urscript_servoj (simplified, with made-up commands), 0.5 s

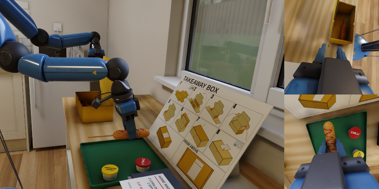R joints 23 28 66 5 -80 -23, 617 -422 86, 26 -1 -97, -1 -100 1, 30. L joints 16 37 62 40 -108 -95, 624 230 197, 0 -64 -77, -100 -2 2, 39. Torso joints 757. Base. Camera 373 -1097 417, 37 89 -26, 93 -36 7
right: servoj([0.4035, 0.4866, 1.1496, 0.0941, -1.3924, -0.4001])
right: rq_move(172)
left: servoj([0.2804, 0.6456, 1.0862, 0.7021, -1.8787, -1.6535])
left: rq_move(150)
set_torso([0.757])
set_base([0.000, 0.000, 0.0000])

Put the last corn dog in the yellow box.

right: servoj([0.3201, 0.4108, 1.2946, 0.0300, -1.4459, -0.1458])
right: rq_move(182)
left: servoj([0.2828, 0.6452, 1.0862, 0.7031, -1.8796, -1.6556])
